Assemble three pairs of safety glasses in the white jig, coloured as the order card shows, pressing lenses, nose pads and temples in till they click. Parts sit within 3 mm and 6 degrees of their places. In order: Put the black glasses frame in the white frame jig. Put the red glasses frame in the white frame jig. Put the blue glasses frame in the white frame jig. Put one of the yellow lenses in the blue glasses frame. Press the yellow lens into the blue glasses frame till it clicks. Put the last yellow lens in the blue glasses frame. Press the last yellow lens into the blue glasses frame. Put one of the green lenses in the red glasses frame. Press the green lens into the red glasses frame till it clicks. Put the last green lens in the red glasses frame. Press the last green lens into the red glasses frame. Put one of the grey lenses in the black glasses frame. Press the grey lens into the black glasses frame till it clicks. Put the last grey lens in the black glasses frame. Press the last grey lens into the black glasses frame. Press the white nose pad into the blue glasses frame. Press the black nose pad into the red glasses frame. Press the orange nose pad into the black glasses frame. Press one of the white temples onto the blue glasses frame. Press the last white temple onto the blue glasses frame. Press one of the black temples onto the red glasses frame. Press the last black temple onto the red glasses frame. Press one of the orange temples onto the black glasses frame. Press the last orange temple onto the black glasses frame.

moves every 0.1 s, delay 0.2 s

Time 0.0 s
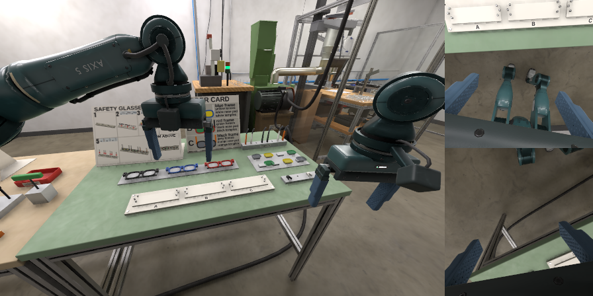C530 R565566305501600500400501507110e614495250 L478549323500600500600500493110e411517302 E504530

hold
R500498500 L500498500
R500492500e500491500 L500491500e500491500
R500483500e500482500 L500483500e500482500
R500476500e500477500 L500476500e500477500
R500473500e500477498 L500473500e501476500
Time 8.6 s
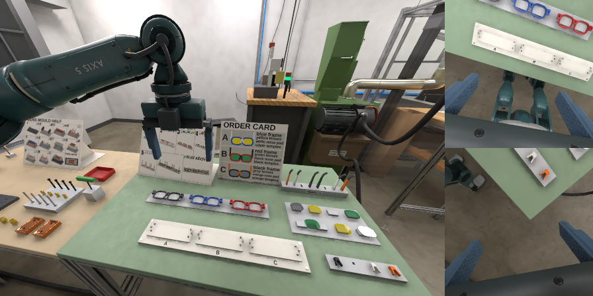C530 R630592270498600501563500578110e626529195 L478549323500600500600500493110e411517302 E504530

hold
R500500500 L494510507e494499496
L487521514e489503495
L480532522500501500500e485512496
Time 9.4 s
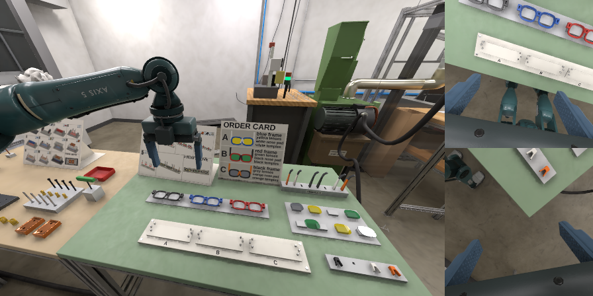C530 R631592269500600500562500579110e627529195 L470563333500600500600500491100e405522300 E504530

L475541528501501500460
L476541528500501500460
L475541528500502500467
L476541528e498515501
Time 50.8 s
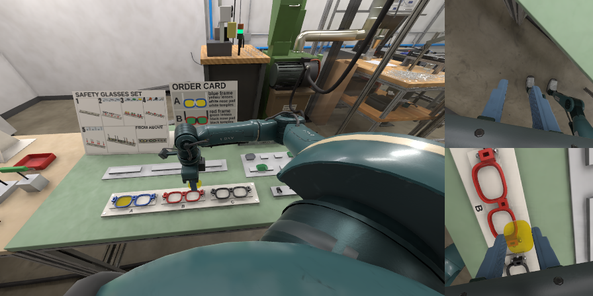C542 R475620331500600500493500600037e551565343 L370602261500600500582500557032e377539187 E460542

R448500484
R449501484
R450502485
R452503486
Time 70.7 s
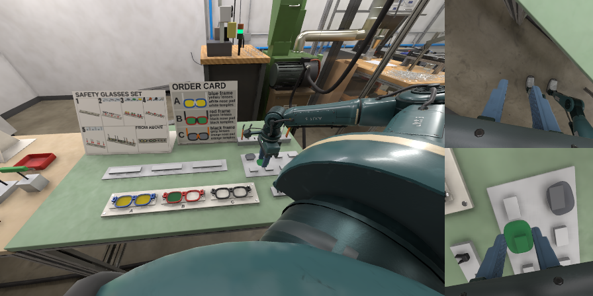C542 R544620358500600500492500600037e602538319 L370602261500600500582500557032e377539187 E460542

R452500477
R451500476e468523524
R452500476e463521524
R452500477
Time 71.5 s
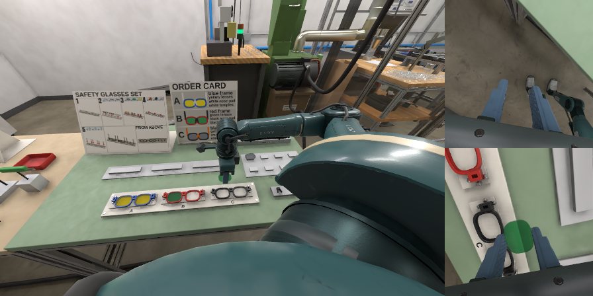C542 R503620339500600500493500600037e577557338 L370602261500600500582500557032e377539187 E460542

R455504478
R463507482500499500500
R475509488
R488507494
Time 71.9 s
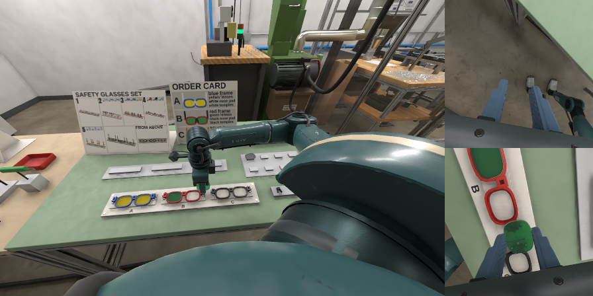C542 R483621329500600500493500600037e556566342 L370602261500600500582500557032e377539187 E460542

R496503498
hold
hold
R498505499
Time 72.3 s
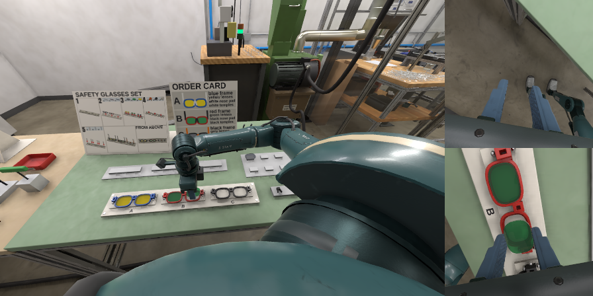C542 R476624326500600500492500600037e549569342 L370602261500600500582500557032e377539187 E460542

R497509497
R497509497
R499506499
R500503500
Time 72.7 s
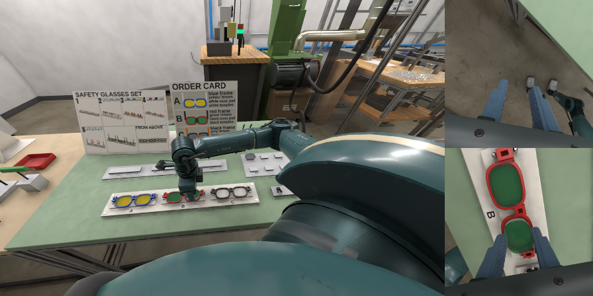C542 R475626325500600500492500600037e548570342 L370602261500600500582500557032e377539187 E460542

R500502500499501500514
R500501500500501500506
R500500500500500500500
R500500500
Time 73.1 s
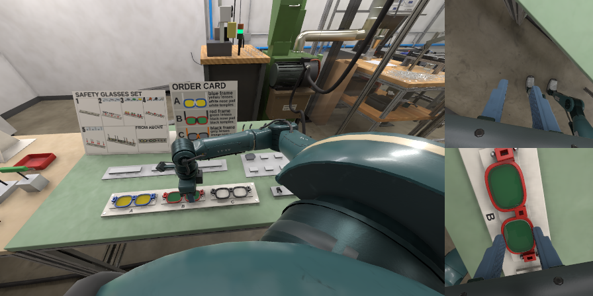C542 R475628325500600500493500600045e548571342 L370602261500600500582500557032e377539187 E460542

hold
R500497500
R500495500500500500484
hold
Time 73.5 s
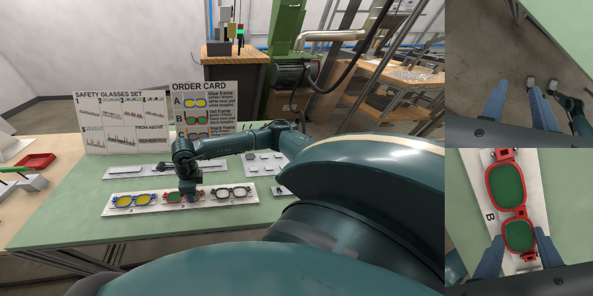C542 R475628325500600500492500600043e548571342 L370602261500600500582500557032e377539187 E460542

hold
hold
hold
R500502500
R500504500
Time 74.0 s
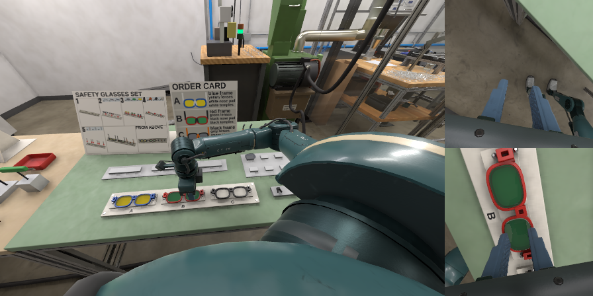C542 R475626325500600500492500600027e548570342 L370602261500600500582500557032e377539187 E460542

R500504500
R500503500
R500504500
R500504500
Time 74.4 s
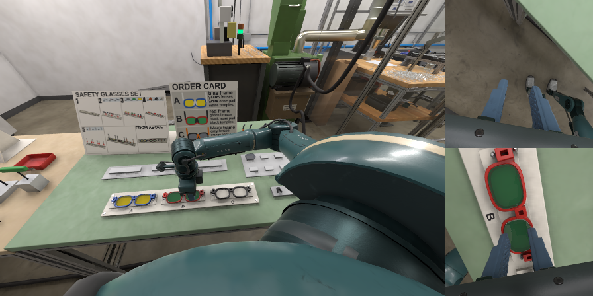C542 R475627325500600500492500600027e548571342 L370602261500600500582500557032e377539187 E460542

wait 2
R500498500
R502491501
R511483509
R522479518500499500500
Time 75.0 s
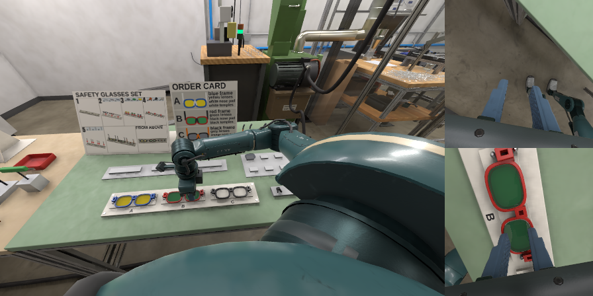C542 R475627325500600500492500600027e548571342 L370602261500600500582500557032e377539187 E460542

R533484527500497500500
R539491533500496500523
R541496535500496500500
R541499535500495500500
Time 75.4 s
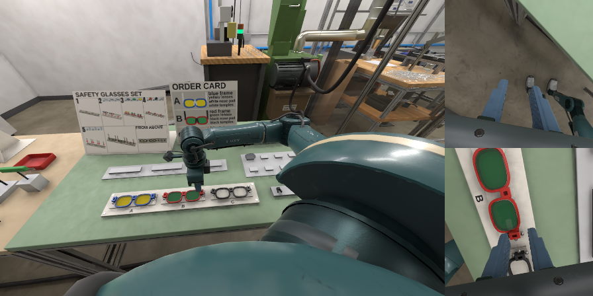C542 R483620332500600500490500600027e557565343 L370602261500600500582500557032e377539187 E460542

R542500535500495500500
R542500535500495500500
R541500535501496500500
R541501535501496500500
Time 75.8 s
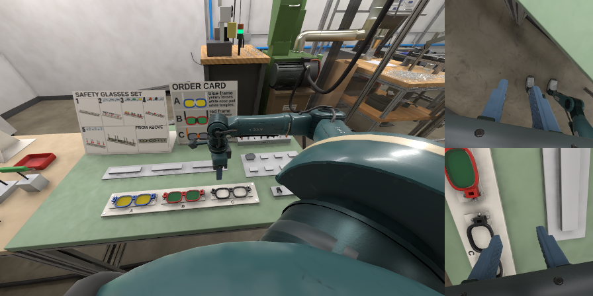C542 R501619346500600500484500599050e575558339 L370602261500600500582500557032e377539187 E460542

R542501535500495500500
R542501535500495500500
R541503535501496500500
R538505533501497500500
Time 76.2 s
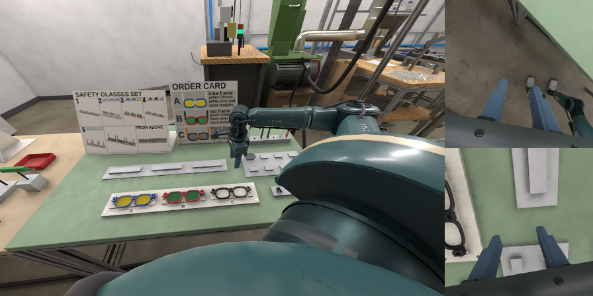C542 R519619361500600500477500597050e587552333 L370602261500600500582500557032e377539187 E460542

R531507527
R522509518
R511507509
hold
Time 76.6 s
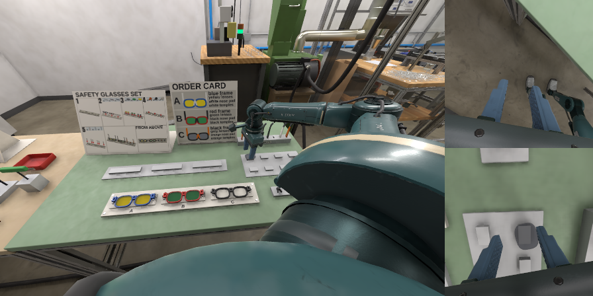C542 R535621374500600500473500596050e592548329 L370602261500600500582500557032e377539187 E460542

hold
hold
hold
R499508500
R499516500500501500500
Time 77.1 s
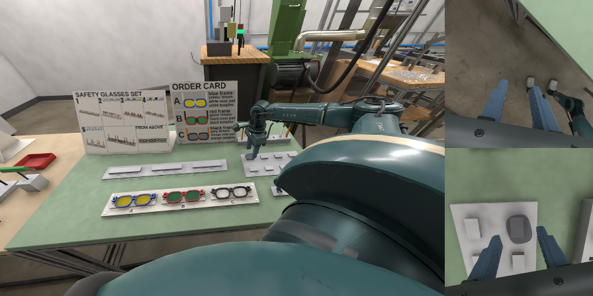C542 R538623376500600500473500596050e593548329 L370602261500600500582500557032e377539187 E460542

R499516500
R500509500
R500504500
hold
